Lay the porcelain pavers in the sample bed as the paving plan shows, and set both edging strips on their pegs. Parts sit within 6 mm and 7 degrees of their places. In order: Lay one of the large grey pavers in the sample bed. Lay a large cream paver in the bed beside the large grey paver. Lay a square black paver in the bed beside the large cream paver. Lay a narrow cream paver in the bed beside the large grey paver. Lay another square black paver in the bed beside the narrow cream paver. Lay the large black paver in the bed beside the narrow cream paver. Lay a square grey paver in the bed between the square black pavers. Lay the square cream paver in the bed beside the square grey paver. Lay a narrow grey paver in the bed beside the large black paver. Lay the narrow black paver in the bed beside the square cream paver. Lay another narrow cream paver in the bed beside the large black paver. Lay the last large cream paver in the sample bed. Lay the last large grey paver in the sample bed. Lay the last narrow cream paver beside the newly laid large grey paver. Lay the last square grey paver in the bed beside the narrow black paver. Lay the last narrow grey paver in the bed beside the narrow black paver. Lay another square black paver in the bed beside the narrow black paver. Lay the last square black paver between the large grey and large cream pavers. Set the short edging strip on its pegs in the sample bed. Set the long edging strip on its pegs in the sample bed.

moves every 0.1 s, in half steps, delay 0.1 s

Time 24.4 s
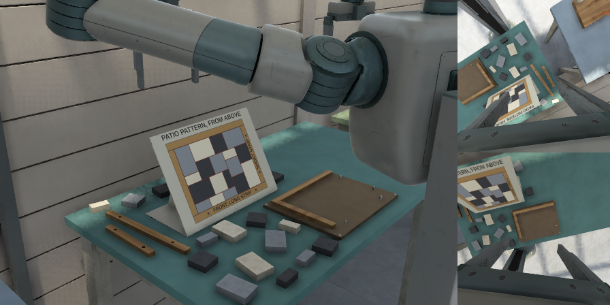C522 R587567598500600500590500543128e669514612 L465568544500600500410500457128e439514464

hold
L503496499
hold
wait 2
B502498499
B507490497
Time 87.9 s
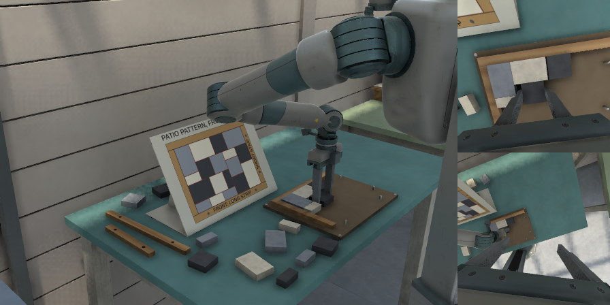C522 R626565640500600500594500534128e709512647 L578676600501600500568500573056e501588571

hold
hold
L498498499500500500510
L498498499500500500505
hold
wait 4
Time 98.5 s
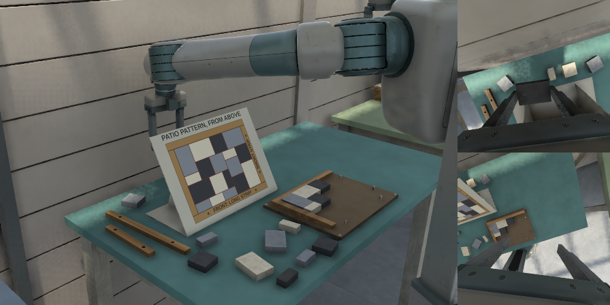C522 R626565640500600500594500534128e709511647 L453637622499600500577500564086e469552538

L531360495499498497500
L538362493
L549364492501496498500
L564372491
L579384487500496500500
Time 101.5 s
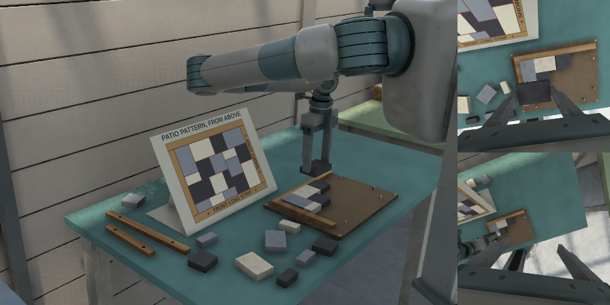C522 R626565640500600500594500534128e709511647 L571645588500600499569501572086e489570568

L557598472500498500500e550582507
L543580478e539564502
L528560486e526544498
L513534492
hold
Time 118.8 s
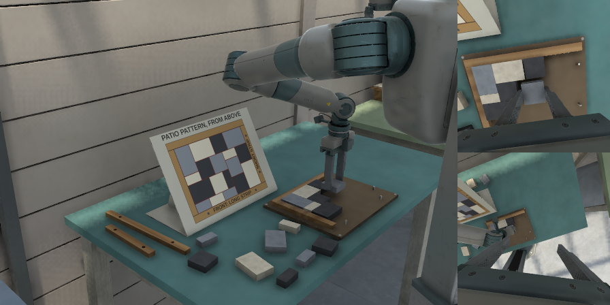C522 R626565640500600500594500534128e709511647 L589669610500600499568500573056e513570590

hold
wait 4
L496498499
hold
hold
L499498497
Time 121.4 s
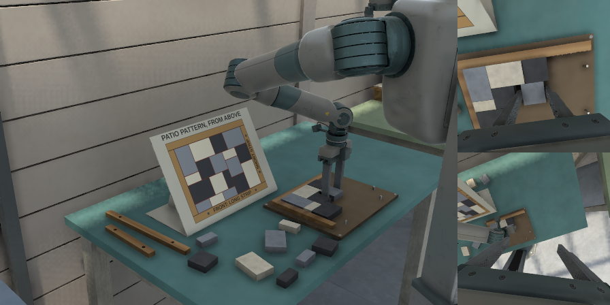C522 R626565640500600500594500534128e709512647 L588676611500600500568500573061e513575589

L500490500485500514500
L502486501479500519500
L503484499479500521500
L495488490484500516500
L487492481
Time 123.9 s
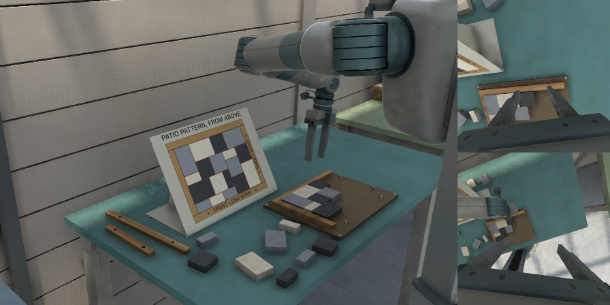C522 R626565640500600500594500534128e709511647 L576657642491599490567513573072e520560598

L403458595508498496500
L402458593
L400458590507500498500
L400458586505500497500
L396458583505500497500
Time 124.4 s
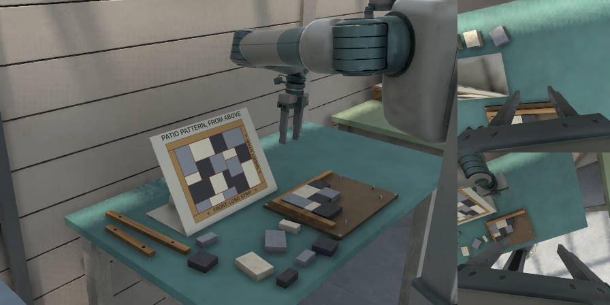C522 R626565640500600500594500534128e709511647 L556649663494600493567509574072e518555597

L390462576506498495500
L383472566
L373482550507498498500
L368498526507500498500
L363514501507500498500
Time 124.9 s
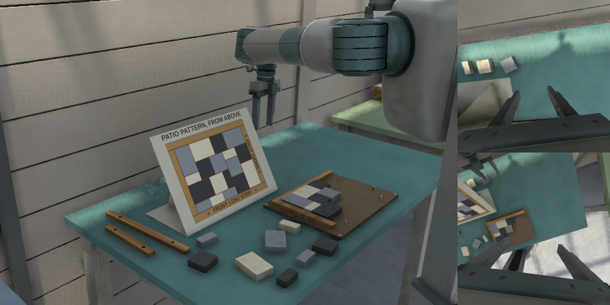C522 R626565640500600500594500534128e709511647 L532642679498600496566505575072e521554599

L370530474507500498500
L375544450505498497500
L388552429
L398558419503500499500
L408562412
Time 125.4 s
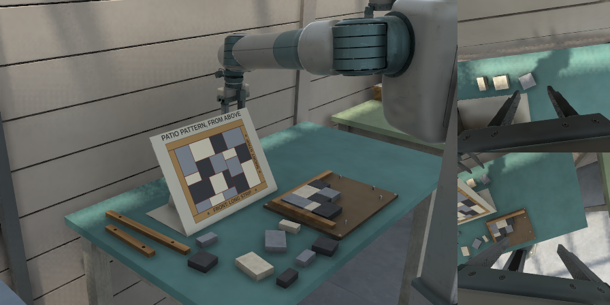C522 R626565640500600500594500534128e709511647 L505649675500600499566501575072e510558592

L413564412
L420564416
L427562425
L447556443
L466546462
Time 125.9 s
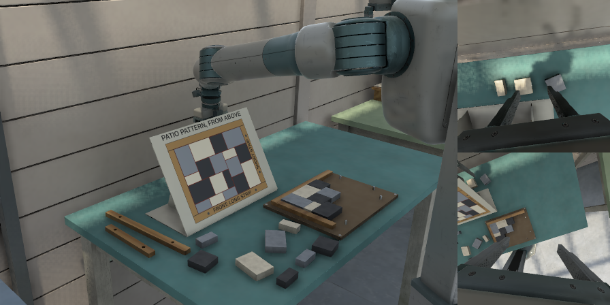C522 R626565640500600500594500534128e709511647 L486663657500600500566500575072e495564578

L486530479
hold
hold
hold
hold
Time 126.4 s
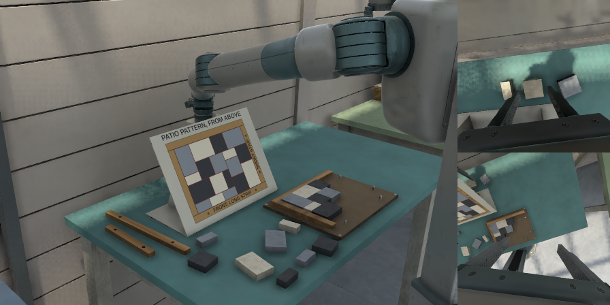C522 R626565640500600500594500534128e709511647 L481669653500600500566500575072e493568575

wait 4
L505496497
hold
hold
hold
L503516497500498500500
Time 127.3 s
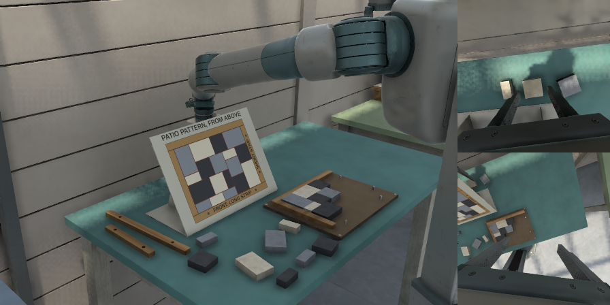C522 R626565640500600500594500534128e709511647 L482669653500600500566500575072e493568574

L503534497
L503548497
L501544496
L503530499
L503518497
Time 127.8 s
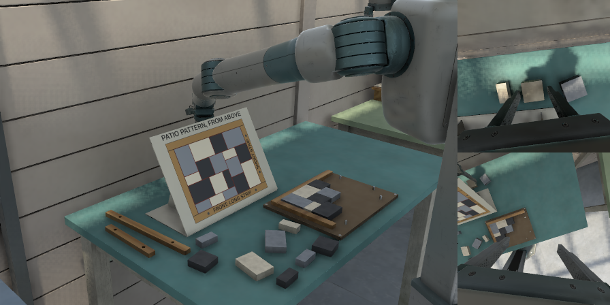C522 R626565640500600500594500534128e709511647 L482677653500600500566500576072e497572576

L501506496
L501502496
hold
hold
hold
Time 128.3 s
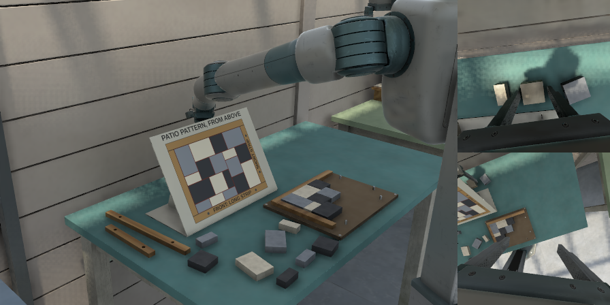C522 R626565640500600500594500534128e709511647 L482679653500600500566500576072e499574577

L503496499502500501460
L503496497502500501460
L503496497500500500460
L501496496500500500490
L501496496500500500490
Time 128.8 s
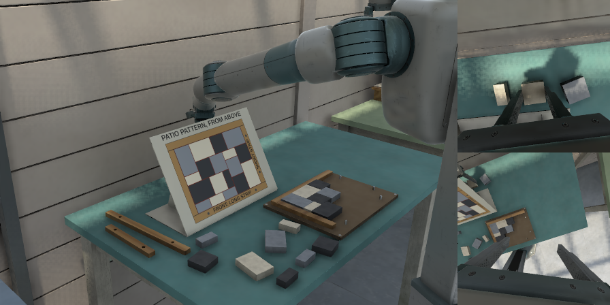C522 R626565640500600500594500534128e709511647 L482679653500600500566500576056e498574577

L501496496500500500490
hold
hold
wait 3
L503470499
L508442502
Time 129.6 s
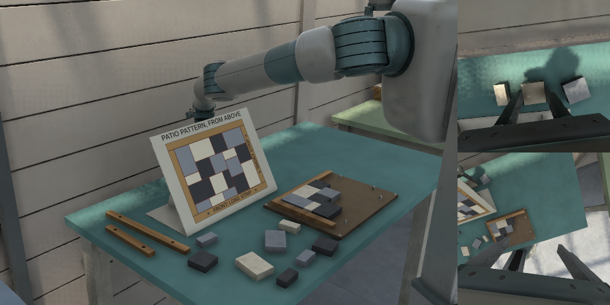C522 R626565640500600500594500534128e709511647 L482679653500600500566500575056e498574577

L524418516
L545414531
L575436555
L597460572
L612484584
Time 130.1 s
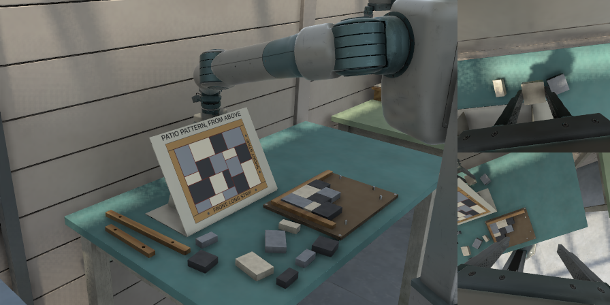C522 R626565639500600500594500534128e709511647 L490665659500600500566500576056e496566578

L615494587
L619496582
L622496572
L629496556
L633498538
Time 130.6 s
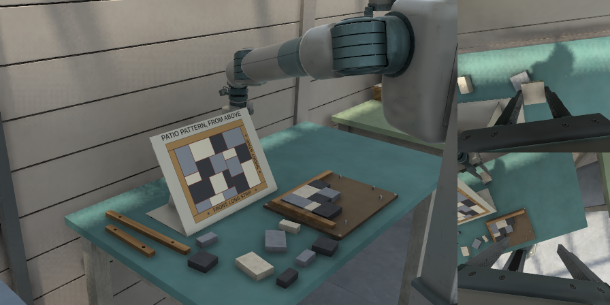C522 R626565640500600500594500534128e709511647 L517664678500600499565500576056e524568597

L628500507
L620500479502502501500
L605500447e451484482
L592500420
L583500398
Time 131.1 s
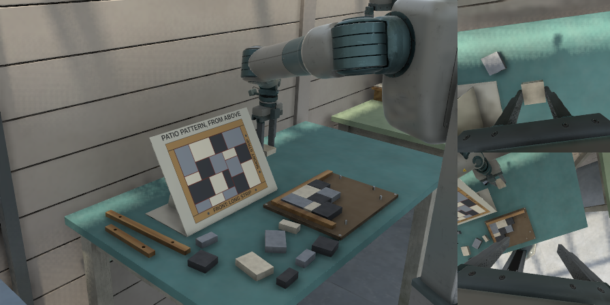C522 R626565640500600500594500534128e709511647 L540665677499600501566500575056e525567598

L577502384
L573502374
L572502372499502497500
L572500372
L572502372
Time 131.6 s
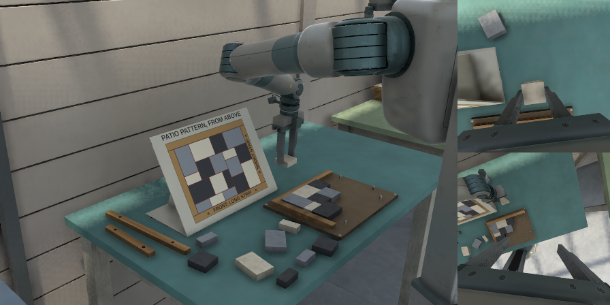C522 R626565640500600500594500534128e709511647 L556666653499600501567499575056e510564591

L574500372
L576500373498502499500e490506491
L577496375
L580494379
L582494379
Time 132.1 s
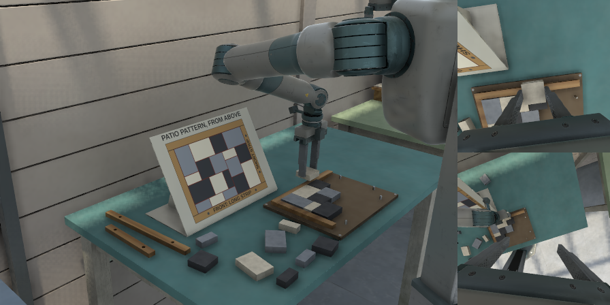C522 R626565640500600500594500534128e709511647 L572666627500600501567499574056e505565587

L584494380498502499500e524526510
L583494384e531528514
L579496391e537530516
L567504406e538536512
L549514430
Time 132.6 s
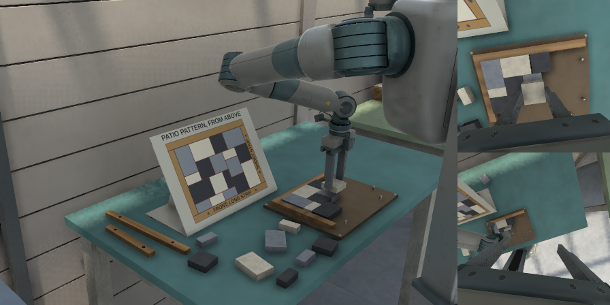C522 R626565640500600500594500534128e709512647 L589666602500600501568500573056e510570588

L530518457
L514514477
hold
hold
hold
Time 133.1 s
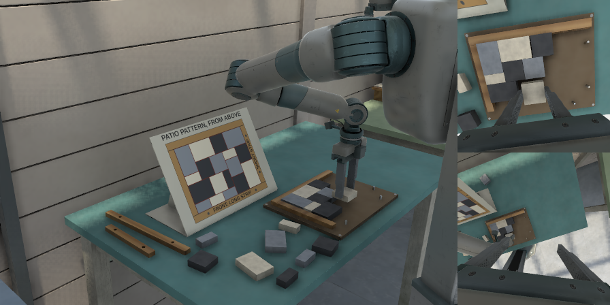C522 R626565640500600500594500534128e709511647 L595668595500600500568500573056e514576589

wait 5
L496498499
hold
hold
hold
L497512497
L495526496
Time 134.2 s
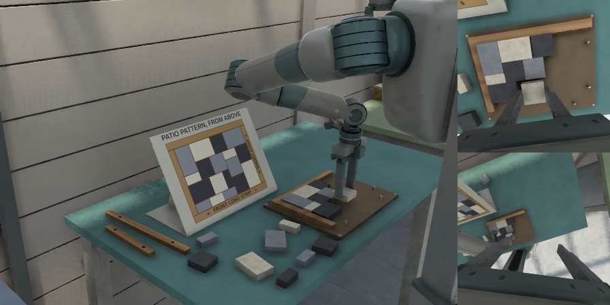C522 R626565640500600500594500534128e709511647 L594668595500600500568500573056e514576589

L494536498
L494534500
L495526503
L498520499
hold
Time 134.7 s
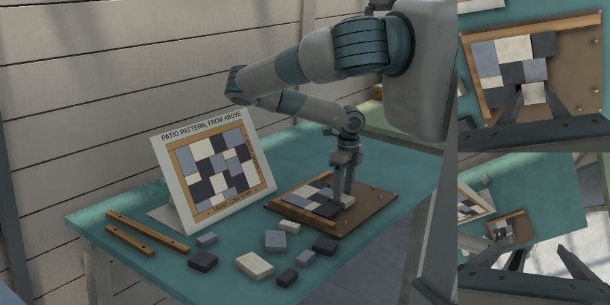C522 R626565640500600500594500534128e709511647 L593675596500600500568500573056e514580587

hold
hold
L499504497500500500510
L499504497500500500505
hold
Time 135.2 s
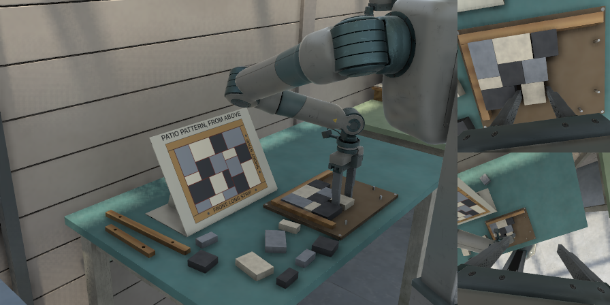C522 R626565640500600500594500534128e709511647 L593676596500600500568500573066e514581586

hold
L501494498497500503500e510488514
L501490498488500511500
L500486500482500517500
L501486498479500521500
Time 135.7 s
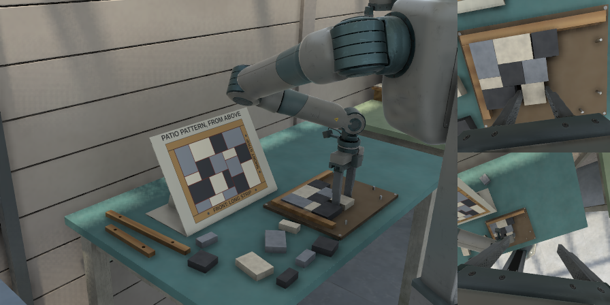C522 R626565640500600500594500534128e709512647 L593676596497600496568505573061e516580588

L497488495482500517500
L490490486488500511500
L483494480
L478498476
L481500479
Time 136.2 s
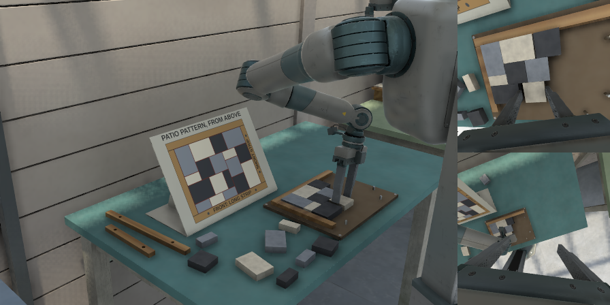C522 R627565640500600500594500534128e709511647 L592674594487598486567519572062e522577593

hold
hold
hold
hold
hold
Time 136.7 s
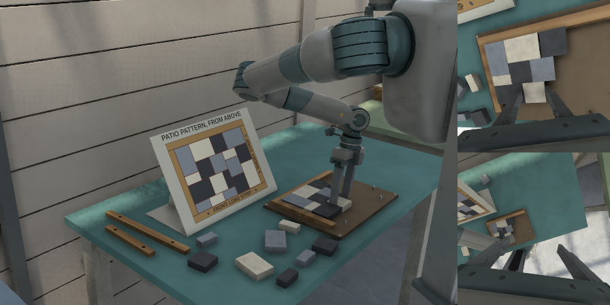C522 R626565640500600500594500534128e709511647 L590674592488598486567518572061e520578592

L503478499
L504458501499500497500
L499446491499498496500
L489452474499496491511e462472488
L472468441495496488500e435482467
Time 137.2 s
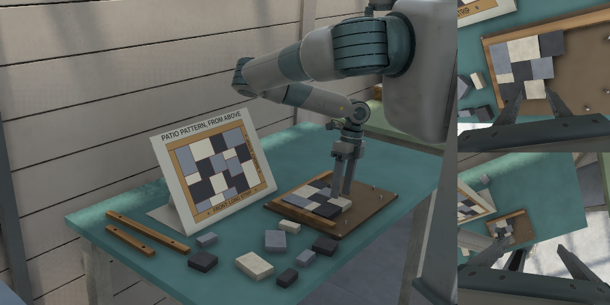C522 R626565640500600500594500534128e709511647 L591668592489598486567518572061e519575592

L456482413495496484500e413492443
L444494392493494481500
L441498383493494481500
L441500383493494481500
L441500381493494481500e396502383
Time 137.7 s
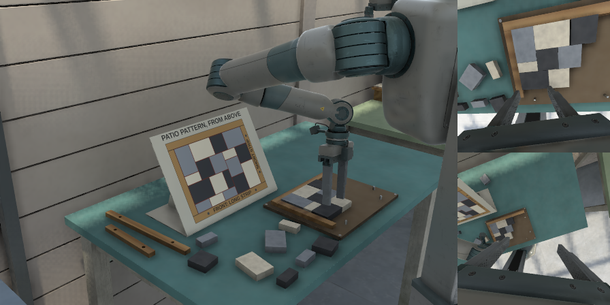C522 R626565640500600500594500534128e709512647 L581665573502598482566512574072e502574580

L441500383493494481500e399496374
L441500383493494481500e402488364
L441500383494496479500e411480357
L443500381494496479500
L443500381494496479500
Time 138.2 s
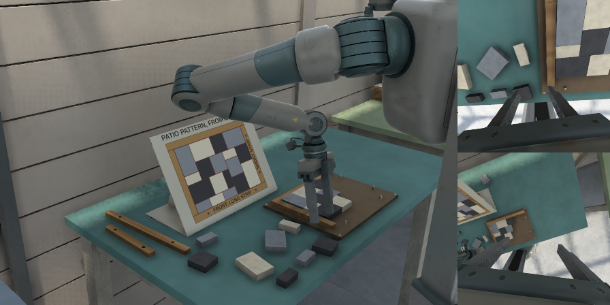C522 R626565640500600500594500534128e709512647 L568665549516596478564506576072e480573553

L444502384493496481500
L446506391493496481500e450466327
L453510403495496484500e467468347
L465516426
L476518450
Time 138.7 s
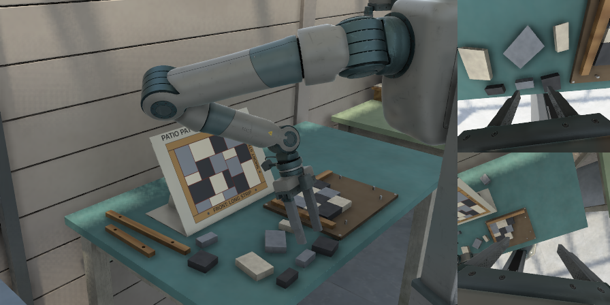C522 R626565639500600500594500534128e709512647 L556667526530592475562500578072e467567517

L489516476499500497500
hold
hold
hold
hold
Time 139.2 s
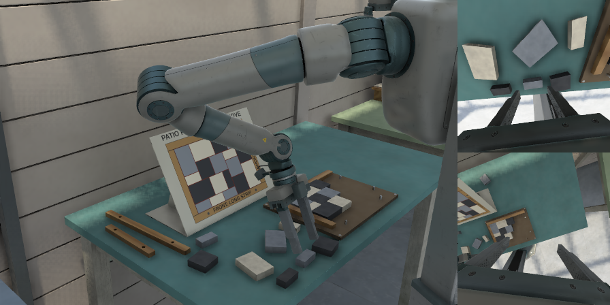C522 R626565640500600500594500534128e709512647 L554669522532591475562500578072e466565508

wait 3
L503498499
hold
hold
L505498497
hold
L504498499
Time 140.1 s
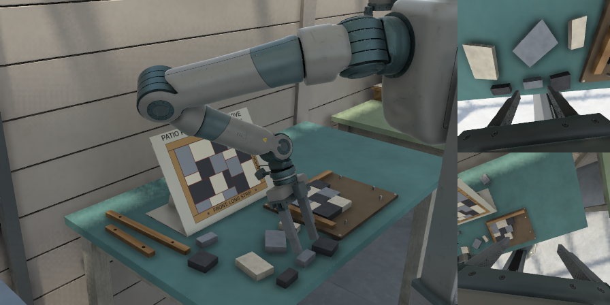C522 R626565640500600500594500534128e709512647 L554669522532591475562500578072e466565509

hold
hold
L504520499
L505540497
L505552497
L503548499
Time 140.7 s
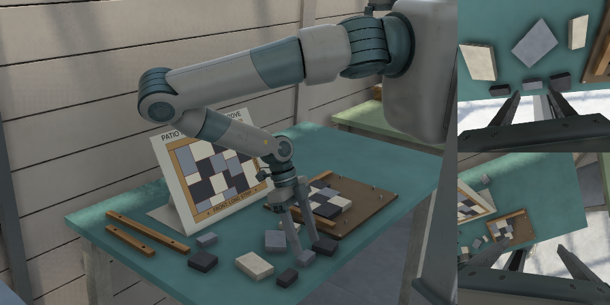C522 R626565640500600500594500534128e709512647 L554672522532591475562500578072e466567510

L502534501e510526503
L501522498e506520494
L501510498
hold
hold
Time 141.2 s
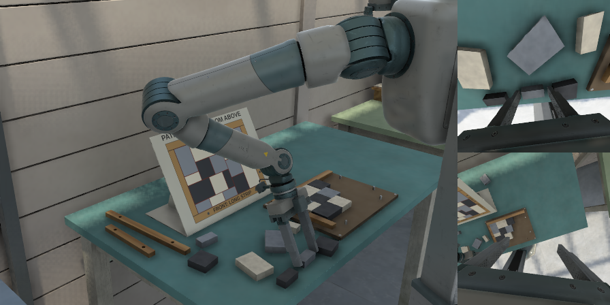C522 R626565640500600500594500534128e709512647 L554679522532591474562500578072e468572510

hold
L503498499500500500460
L503498499500500500460
L503498499500500500460
L503498499499500502490
L503498499499500502490
